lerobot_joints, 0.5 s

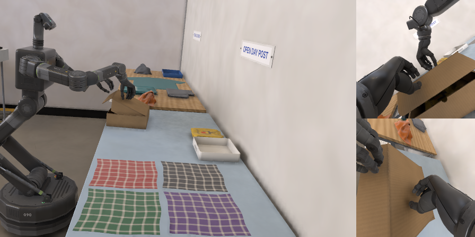R joints 84 27 -73 80 79 -67 1, 575 -53 174, -3 -4 -100, 64 77 -5, 24, tips 15 28 125, 21 67 125, 4 66 125, -13 67 121, -28 68 109. L joints 46 33 -66 134 -21 -74 67, 463 27 200, 71 -21 -67, -64 18 -74, 15, tips 15 -31 124, 21 -61 126, 4 -62 125, -13 -61 122, -28 -63 109. Torso joints 279. Base. Camera 666 -2190 674, 12 95 -28, 99 -10 10
{"right_j1.pos": 84.4, "right_j2.pos": 26.9, "right_j3.pos": -73.3, "right_j4.pos": 80.1, "right_j5.pos": 79.5, "right_j6.pos": -67.3, "right_j7.pos": 1.1, "right_grip.pos": 25, "right_thumb_x.pos": 15.2, "right_thumb_y.pos": 27.6, "right_thumb_z.pos": 124.7, "right_index_x.pos": 21.1, "right_index_y.pos": 66.6, "right_index_z.pos": 125.0, "right_middle_x.pos": 4.0, "right_middle_y.pos": 66.0, "right_middle_z.pos": 125.1, "right_ring_x.pos": -12.6, "right_ring_y.pos": 66.5, "right_ring_z.pos": 121.5, "right_little_x.pos": -28.0, "right_little_y.pos": 68.4, "right_little_z.pos": 109.3, "left_j1.pos": 45.7, "left_j2.pos": 32.8, "left_j3.pos": -66.4, "left_j4.pos": 133.9, "left_j5.pos": -21.0, "left_j6.pos": -73.6, "left_j7.pos": 66.5, "left_grip.pos": 16, "left_thumb_x.pos": 15.2, "left_thumb_y.pos": -31.2, "left_thumb_z.pos": 124.2, "left_index_x.pos": 21.1, "left_index_y.pos": -61.0, "left_index_z.pos": 125.6, "left_middle_x.pos": 4.0, "left_middle_y.pos": -62.1, "left_middle_z.pos": 124.9, "left_ring_x.pos": -12.7, "left_ring_y.pos": -61.5, "left_ring_z.pos": 121.8, "left_little_x.pos": -27.6, "left_little_y.pos": -63.0, "left_little_z.pos": 109.2, "t1.pos": 279.5, "forward.pos": 0.0, "left.pos": 0.0, "turn_left.pos": 0.0}

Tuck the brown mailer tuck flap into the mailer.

{"right_j1.pos": 84.4, "right_j2.pos": 27.0, "right_j3.pos": -73.3, "right_j4.pos": 80.2, "right_j5.pos": 79.4, "right_j6.pos": -67.2, "right_j7.pos": 1.1, "right_grip.pos": 27, "right_thumb_x.pos": 15.0, "right_thumb_y.pos": 26.2, "right_thumb_z.pos": 124.6, "right_index_x.pos": 21.0, "right_index_y.pos": 66.6, "right_index_z.pos": 125.0, "right_middle_x.pos": 4.1, "right_middle_y.pos": 66.2, "right_middle_z.pos": 125.1, "right_ring_x.pos": -12.6, "right_ring_y.pos": 65.9, "right_ring_z.pos": 121.5, "right_little_x.pos": -27.9, "right_little_y.pos": 68.0, "right_little_z.pos": 109.3, "left_j1.pos": 45.5, "left_j2.pos": 26.1, "left_j3.pos": -69.9, "left_j4.pos": 130.9, "left_j5.pos": -26.1, "left_j6.pos": -76.2, "left_j7.pos": 66.0, "left_grip.pos": 5, "left_thumb_x.pos": 15.3, "left_thumb_y.pos": -38.4, "left_thumb_z.pos": 122.7, "left_index_x.pos": 21.1, "left_index_y.pos": -54.2, "left_index_z.pos": 124.7, "left_middle_x.pos": 4.1, "left_middle_y.pos": -57.9, "left_middle_z.pos": 124.9, "left_ring_x.pos": -12.7, "left_ring_y.pos": -57.5, "left_ring_z.pos": 121.8, "left_little_x.pos": -27.4, "left_little_y.pos": -59.5, "left_little_z.pos": 109.2, "t1.pos": 279.4, "forward.pos": -0.2, "left.pos": 0.1, "turn_left.pos": 0.0}
